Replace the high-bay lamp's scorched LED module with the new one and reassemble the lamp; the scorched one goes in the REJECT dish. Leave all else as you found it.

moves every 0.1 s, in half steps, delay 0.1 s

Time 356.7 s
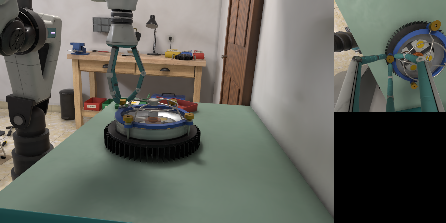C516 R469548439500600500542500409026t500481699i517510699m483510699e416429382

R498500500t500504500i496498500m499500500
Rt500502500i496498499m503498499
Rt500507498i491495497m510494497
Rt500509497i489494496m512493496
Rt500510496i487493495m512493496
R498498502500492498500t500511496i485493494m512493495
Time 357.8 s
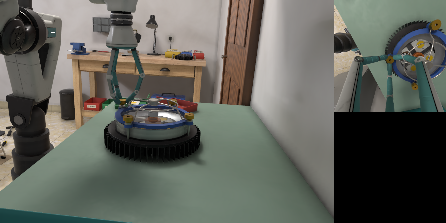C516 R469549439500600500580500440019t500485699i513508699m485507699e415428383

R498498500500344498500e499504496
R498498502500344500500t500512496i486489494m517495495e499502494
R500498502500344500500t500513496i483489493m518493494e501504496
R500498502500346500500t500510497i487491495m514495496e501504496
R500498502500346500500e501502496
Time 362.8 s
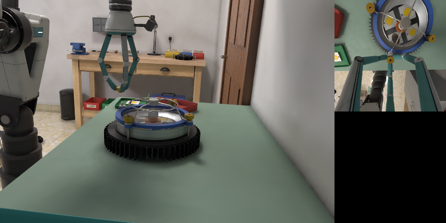C516 R469540439500600500439500421019t500485698i513508699m485508699e409437376

R514498501 B494500500
R509496503 B497500500
hold
hold
hold
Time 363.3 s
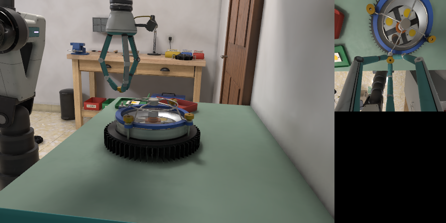C516 R469540439500600500439500421019t500485698i513507699m485508699e409437377

R498496502
R498488502
R498478502e502514487
R496472503e501518482
R496470503500504500500e504522479
R497466507500528500500e508526476
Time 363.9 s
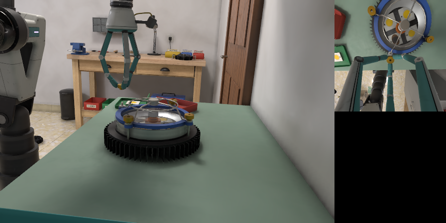C516 R469536439500600500439500421019t500485698i513507699m485508699e408439375

R496466513500556500500e516534475
R493490530500590502500e536546477
R490520547500614502500e554552486
R487550561500628502500t501509497i485491494m515492494e559530512
R485564572500632500500t501511496i483490493m517491493e550496540
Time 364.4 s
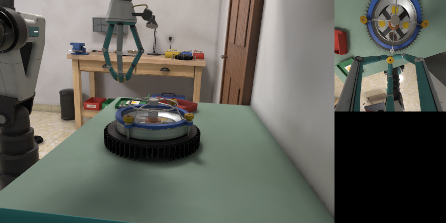C516 R468535444500600500408500462019t500485698i513507699m485508699e416446373

R481570577500634500500t501513496i482489492m519490492e540468566
R481570577500634500500t501514496i480489492m520489492e537456581
R483572574500634500500t501514496i480490492m519488492e535452593
R485572572500634500500t501513496i479492492m518486492e536458597
R484576566500634500500e544478587
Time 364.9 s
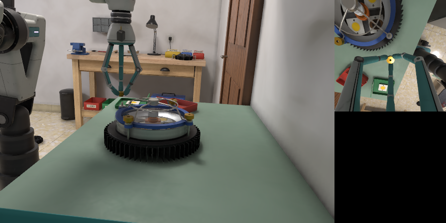C516 R465552461500600499421500561018t500485698i514505699m487509699e425437391

R486576559500634500500e545490581
R489578543502626500500e551514556
R493574528502612500500e552532527
R494560513502576500500e543538504
R495544507e533530500
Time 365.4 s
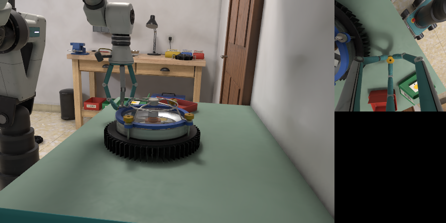C516 R463567469500600500488500599018t500485698i514506699m486509699e435439403

R497522505t501511497i482494494m515488493e516518499
R496508503500504498500t501508498i485496496m512489495e508508499
Rt501508497i485496495
Rt501509497m513491495
Rt501509497i487492495m514494495
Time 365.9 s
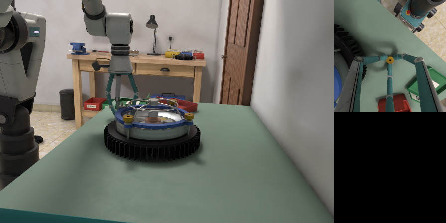C516 R463571469500600500499500600019t500485698i512509699m484506699e437440403

hold
Rt500504499i494495498m508497498
Rt500501500i500501500m500499500
Rt500499500i500501500m499500500
Rt500499500i501501500m498500500
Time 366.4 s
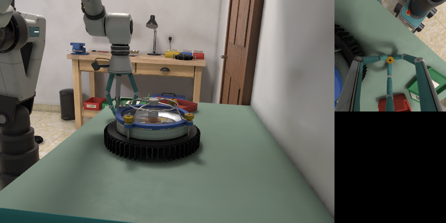C516 R463571469500600500499500600022t500483699i513510699m482507699e437440403

Rt500498500i501501500m498500500
Rt500497500i502502500m498501500
Rt500496500i503502500m498502500
Ri505502500m499503500
R498496502t500498500i504501500m500503500
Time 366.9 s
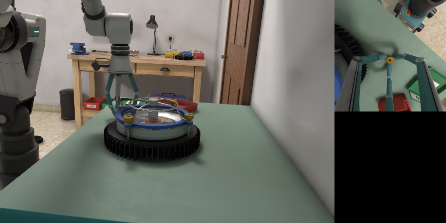C516 R463571469500600500499500600029t500479699i516512699m480508699e437440403

R498480502500506500500t500498500i503500500
R498456502500520500500m500502500
R500422502500554500500e461478475
R500394500500590500500t500500501e449474465
R501380492500620500500e449488444
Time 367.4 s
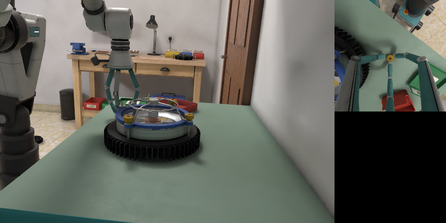C516 R463563469500600500517500599034t500477699i520512699m480512700e431437400

R502382479500636500500t500501500i500499500m501500500e455504431
R508400456500642502500e461522418
R514422432500646502500e463536409
R521448405500646502500e463554395
R527468381498646500500e461570387
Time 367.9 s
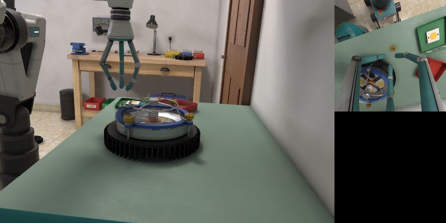C516 R466541459500600501595500531032t500478699i520511699m481512699e422440383

R531484366498646500500e457582386
R532490362498646500500e452582395
R531492360498646500500e448580406
R531492360498646500500e448582414
R530494360498646500500e448576426
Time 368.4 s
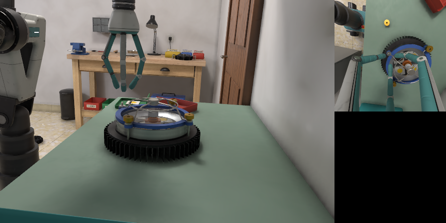C516 R472539433500600501581501441032t500478699i520511699m481512699e412457362

R530494364498644500500e451578434
R528494375498630500500
R523494394498610500500
R515494426498578500500
R508494456498550498500
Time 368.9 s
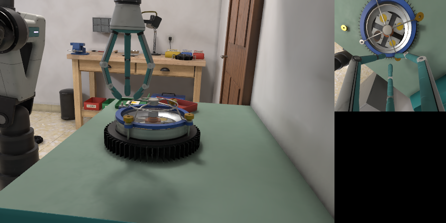C516 R478538405499600501495501400032t500478699i520511699m481512699e403469352

R503496481
R501498496498510498500
hold
hold
hold
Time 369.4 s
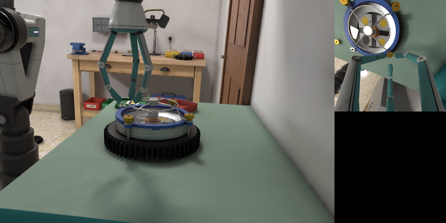C516 R479538402500600500484500401032t500478699i520511699m481512699e403469351

hold
R496512503
R496530503
R496548501
R496556501
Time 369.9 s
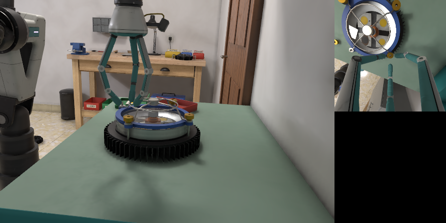C516 R479543402500600500484500401032t500478699i520511699m481512699e403471350

R496548501e501518494
R496536503
R498520502500500500500
hold
hold
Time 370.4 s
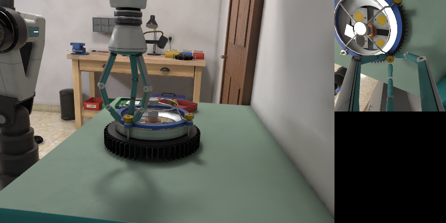C516 R479550402500600500484500401032t500478699i520511699m481512699e403473350

Rt500502500i498499500m502498500
R496496503t500504500i496498500m504497500
Rt500504500i496498500m504497500
Rt500504500i496498500m504498500
Rt500504500i496498500m504498500
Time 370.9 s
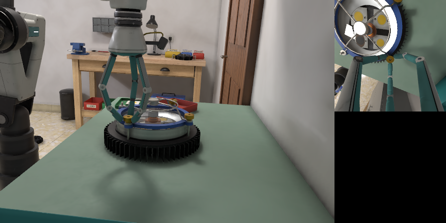C516 R478550402500600500484500401022t500483699i515509700m485509700e403473350

Rt500504500i499500500
Rt500505498i492496497m507496497
Rt500511496i485491494m515491494
Rt500515494i479487491m521488491
Rm519488492
hold
Ri481488492
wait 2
R498496502500450500500
R498496502500400500500
R498496502500362500500e501516496
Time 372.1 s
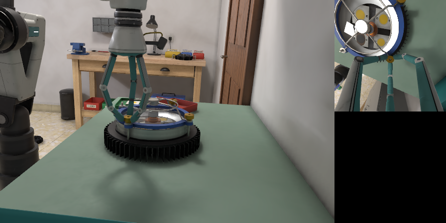C516 R478550402500600500506500400018t500484699i513509699m487507699e403474349

R498496502500350500500
R498496502500346500500i482486492e499510496
R498496502500344500500
R496496503500344500500
R496496503500344500500e499516494
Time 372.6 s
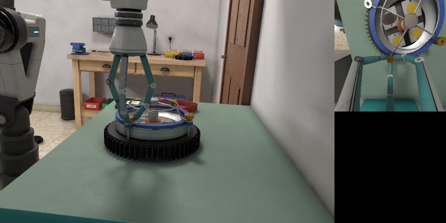C516 R479550402500600500592500460018t500485698i513509699m487508699e404477349

R496496503500346500500
R496496503500346500500
R496496503500346500500i483485492m519488491e499512496
R496496503500344500500
R496496503500344500500
